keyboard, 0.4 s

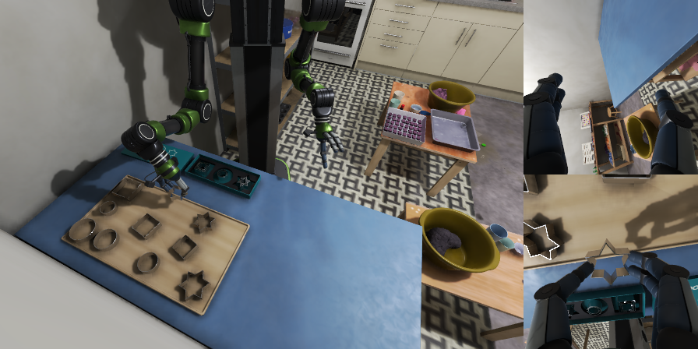R -302 721 520, -1 100 0, -88 -1 47, 47, tips 0 -32 145, 12 32 147, -12 32 147. L 276 671 645, 17 32 -93, -6 95 31, 126, tips 0 75 145, 12 -74 147, -12 -74 147. Base. Camera 1612, 1 77 64, 100 -1 0

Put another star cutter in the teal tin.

R> d86 f1 w33 q1 x15
